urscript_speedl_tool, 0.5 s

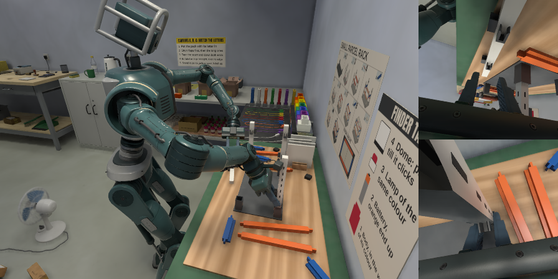R 221 564 641, 55 82 -17, -29 0 -96, 18. L 97 561 982, -8 71 -70, 99 0 -11, 33. Base. Camera 645, -1 45 89, 100 3 0

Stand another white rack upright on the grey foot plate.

speedl(in_tool([0.000, 0.000, 0.001, 0.00, 0.00, 0.00]), a=5) # right
rq_move(178) # right
speedl(in_tool([0.000, 0.000, 0.000, 0.00, 0.00, 0.00]), a=5) # left
rq_move(179) # left
set_base([0.000, 0.000, 0.000])
